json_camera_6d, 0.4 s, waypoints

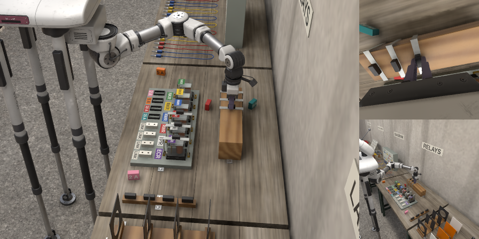R 220 -62 1974, 1 78 63, -9 62 -78, 13. Base. Camera 1312, -1 -78 -63
{"arm": {"position": [0.220, -0.062, 1.974], "rotation": [0.995, 0.054, -0.078, -0.095, 0.623, -0.776], "gripper": 0.013}, "base": [0.000, 0.000, 0.000]}

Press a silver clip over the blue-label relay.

{"arm": {"position": [0.218, -0.139, 1.913], "rotation": [0.995, 0.054, -0.078, -0.095, 0.623, -0.776], "gripper": 0.000}, "base": [0.000, 0.000, 0.000]}
